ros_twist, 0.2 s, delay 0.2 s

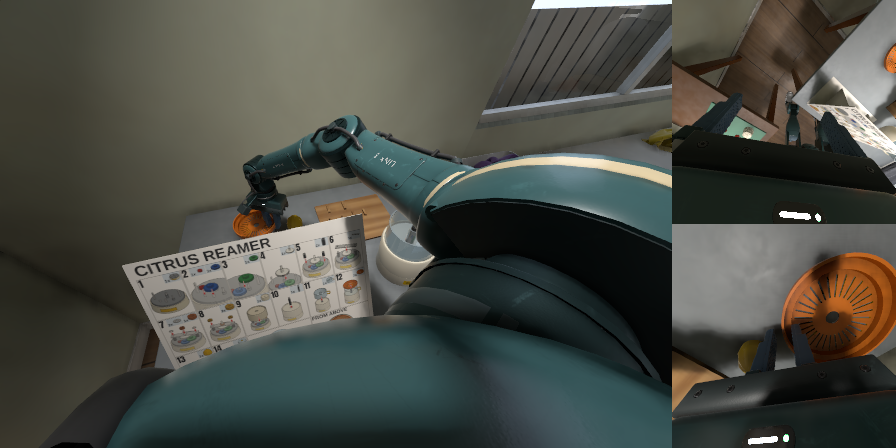R 598 -233 831, 0 2 -100, 84 54 1, 22. L 505 314 1252, 0 0 -100, 0 -100 0, 110. Base. Head -42 48. Camera 88 -53 1384, 50 -45 -74, -67 -74 0

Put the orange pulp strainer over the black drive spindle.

right_twist: {linear: {x: 0.000, y: 0.002, z: -0.001}, angular: {x: 0.00, y: 0.00, z: 0.00}}
right_gripper: {position: 0.000}
left_twist: {linear: {x: 0.000, y: 0.000, z: 0.000}, angular: {x: 0.00, y: 0.00, z: 0.00}}
left_gripper: {position: 0.110}
cmd_vel: {linear: {x: 0.000, y: 0.000}, angular: {z: 0.00}}
head: {pan: 0.00, tilt: 0.00}
